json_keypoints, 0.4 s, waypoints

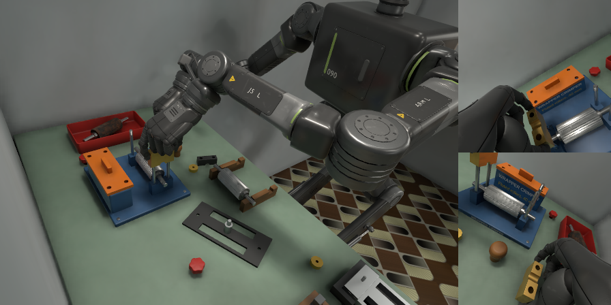R 469 -252 34, -2 16 -99, 99 16 0, 48, tips 15 4 124, 15 90 126, 6 43 74, -10 40 66, -21 39 60. L 565 -38 137, 3 -16 -99, -99 -17 0, 34, tips 15 -13 124, 15 -80 125, 6 -44 63, -10 -42 56, -22 -41 51. Base. Camera 725 467 544, -45 -66 -60, -87 47 14
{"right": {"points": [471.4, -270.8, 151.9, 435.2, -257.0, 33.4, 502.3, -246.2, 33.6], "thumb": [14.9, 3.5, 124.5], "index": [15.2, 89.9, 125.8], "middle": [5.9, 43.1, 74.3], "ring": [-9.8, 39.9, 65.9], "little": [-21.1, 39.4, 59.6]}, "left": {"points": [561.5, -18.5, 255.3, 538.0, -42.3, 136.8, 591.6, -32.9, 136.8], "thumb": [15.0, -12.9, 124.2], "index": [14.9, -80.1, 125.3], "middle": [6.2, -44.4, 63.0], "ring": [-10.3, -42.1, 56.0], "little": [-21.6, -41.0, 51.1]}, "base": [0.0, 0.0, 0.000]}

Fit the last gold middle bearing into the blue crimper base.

{"right": {"points": [471.3, -270.6, 152.0, 435.4, -256.8, 33.4, 502.1, -246.1, 33.7], "thumb": [14.8, 3.6, 124.5], "index": [15.3, 90.1, 125.8], "middle": [5.7, 43.1, 73.6], "ring": [-9.9, 39.9, 65.9], "little": [-20.9, 39.4, 59.7]}, "left": {"points": [561.7, -17.3, 214.1, 545.4, -39.7, 95.7, 584.3, -32.9, 95.6], "thumb": [16.2, -32.7, 121.1], "index": [16.8, -60.4, 122.3], "middle": [6.2, -44.5, 63.0], "ring": [-10.1, -42.0, 56.2], "little": [-21.0, -40.8, 51.9]}}
